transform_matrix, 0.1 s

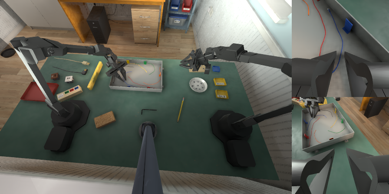R 403 -184 135, 24 69 -68, 95 -32 0, 24. L 333 190 24, -36 -42 -83, -75 66 0, 16. Camera -98 5 647, 44 3 -90, 7 -100 0
right matrix: 0.218 0.947 0.237 0.403 0.643 -0.322 0.695 -0.184 0.734 0.001 -0.679 0.135; gripper: 0.024
left matrix: -0.548 -0.753 -0.364 0.333 -0.628 0.658 -0.416 0.190 0.553 0.001 -0.833 0.024; gripper: 0.016

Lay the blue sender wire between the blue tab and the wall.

right matrix: 0.219 0.947 0.236 0.403 0.643 -0.322 0.695 -0.184 0.734 0.000 -0.680 0.135
left matrix: -0.546 -0.756 -0.362 0.333 -0.630 0.655 -0.418 0.190 0.553 0.000 -0.833 0.024; gripper: 0.011
